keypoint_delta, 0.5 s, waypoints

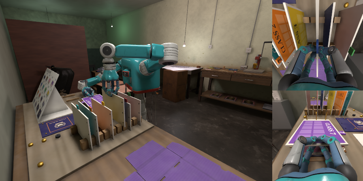R -354 347 955, 61 23 -75, -66 67 -33, 8, tips 0 -9 122, 10 0 123, 0 12 124, -12 0 123. L -130 217 633, -1 100 0, 7 0 100, 4, tips 0 8 122, 10 0 122, 0 -10 122, -8 0 123. Base. Camera 410, 0 30 95, 100 1 0

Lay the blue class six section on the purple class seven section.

R505473495490569519471572525t500497499i504500499m500504499r497500499 L448451559502500498503500507t500479484i467500471m500532472r532500470 B500500501
